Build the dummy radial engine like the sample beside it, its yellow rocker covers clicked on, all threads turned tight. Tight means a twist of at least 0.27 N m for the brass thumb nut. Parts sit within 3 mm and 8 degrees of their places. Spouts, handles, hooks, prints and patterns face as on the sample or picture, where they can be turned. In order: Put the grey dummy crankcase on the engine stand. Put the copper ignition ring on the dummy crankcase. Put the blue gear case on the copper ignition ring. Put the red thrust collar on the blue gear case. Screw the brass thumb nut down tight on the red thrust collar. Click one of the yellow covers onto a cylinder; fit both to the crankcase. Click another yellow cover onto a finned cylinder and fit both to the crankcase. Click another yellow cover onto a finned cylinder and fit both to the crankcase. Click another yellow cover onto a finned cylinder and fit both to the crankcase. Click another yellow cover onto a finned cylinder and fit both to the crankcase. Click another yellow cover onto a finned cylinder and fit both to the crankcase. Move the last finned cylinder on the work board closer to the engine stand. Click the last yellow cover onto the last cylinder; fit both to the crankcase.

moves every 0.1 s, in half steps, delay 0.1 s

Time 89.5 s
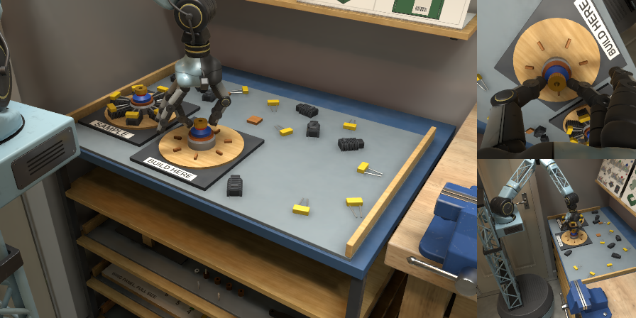C533 R474653538500600500402500482041t500467676i530609669m500531678r470610668e382515548

Ri500513490r500512491
hold
Ri500505496r500504496
Rr500503497
Rr500504496
Ri500501499r500503497
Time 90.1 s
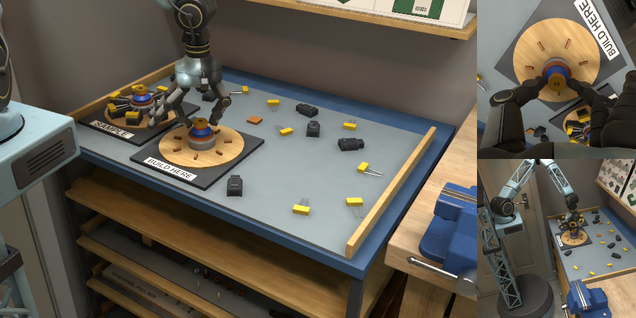C533 R474653538500600500402500482042t500466675i530624658m500531678r470621660e382515548

R499502498
hold
Rr500503497
hold
Rr500503497
Rr500503497
R500500500500490500500r500506494
R502500499500476500500r500507494
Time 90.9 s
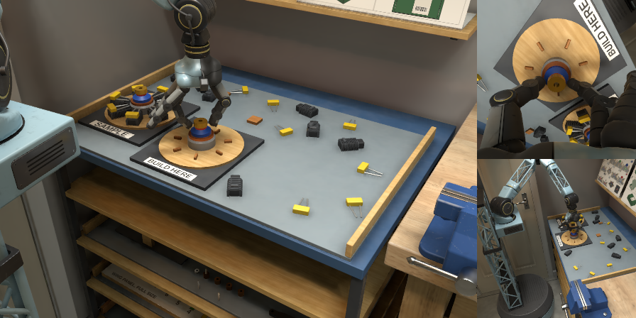C533 R474653538500600500402500480042t500466675i530624657m500531678r470618663e382515548

R502500499500462500500
R500500500500450500500r500503497
R500500500500434500500r500503497e515480486
R500500500500420500500
R500500500500410500500r500505496
